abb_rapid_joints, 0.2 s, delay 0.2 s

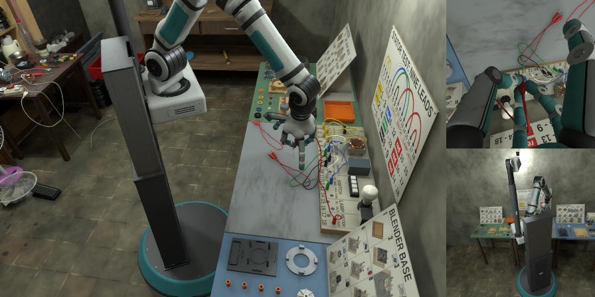R joints 50 29 108 16 51 -65, 413 -333 283, 9 23 -97, 99 7 11, 8, tips 0 -11 143, 90 -29 145, 9 9 144, -8 9 143, -90 -29 145. Torso joints 840. Base. Camera -13 -1097 1017, 17 74 -66, 96 -28 -7
MoveAbsJ [49.8,29.1,107.8,16.1,51.0,-65.3], vmax, fine, tool0;
g_MoveTo 7.5;
Set_thumb [0.0,-10.7,142.9];
Set_index [89.5,-29.3,144.6];
Set_middle [8.6,9.0,143.5];
Set_ring [-8.4,8.8,143.5];
Set_little [-90.4,-29.2,144.9];
Set_torso [840.0];
Set_base [0.0,0.0,0.0];

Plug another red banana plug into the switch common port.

MoveAbsJ [46.4,25.5,106.1,22.5,44.3,-81.6], vmax, fine, tool0;
g_MoveTo 0.0;
Set_thumb [0.0,6.2,130.9];
Set_index [89.2,-29.1,144.7];
Set_middle [-3.2,-3.8,132.7];
Set_ring [3.5,-4.2,132.5];
Set_little [-90.0,-29.1,145.1];
Set_base [0.1,0.0,0.0];
